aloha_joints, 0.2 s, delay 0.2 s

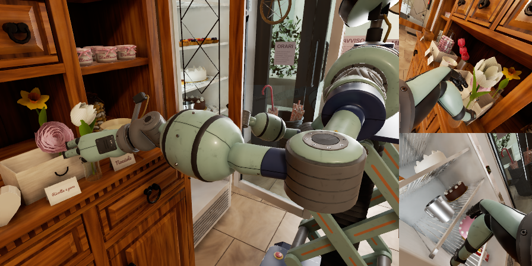R joints 25 3 -36 94 -38 -72 134, 667 -80 855, 85 33 -42, 33 -94 -7, 96, tips 15 -12 123, 21 106 124, 4 106 126, -12 107 122. L joints -43 84 42 101 30 -34 134, 582 608 1038, 86 -28 -43, -31 -95 -1, 58, tips 15 -10 125, 24 -83 125, 6 -83 125, -10 -40 66. Torso joints 354. Camera 22 911 1296, 54 -75 -38, -82 -57 -3
[-0.752, 1.459, 0.736, 1.769, 0.526, -0.592, 2.337, 0.60, 0.015, -0.010, 0.125, 0.024, -0.083, 0.125, 0.006, -0.083, 0.125, -0.010, -0.040, 0.066, 0.439, 0.056, -0.620, 1.649, -0.667, -1.253, 2.338, 1.00, 0.015, -0.012, 0.123, 0.021, 0.106, 0.124, 0.004, 0.106, 0.126, -0.012, 0.107, 0.122, 0.354]

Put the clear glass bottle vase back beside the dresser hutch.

[-0.745, 1.514, 0.695, 1.747, 0.494, -0.583, 2.415, 0.60, 0.015, -0.010, 0.125, 0.024, -0.083, 0.125, 0.006, -0.083, 0.125, -0.010, -0.039, 0.066, 0.439, 0.056, -0.621, 1.649, -0.667, -1.253, 2.338, 1.00, 0.015, -0.012, 0.123, 0.021, 0.106, 0.124, 0.004, 0.106, 0.126, -0.012, 0.107, 0.122, 0.354]
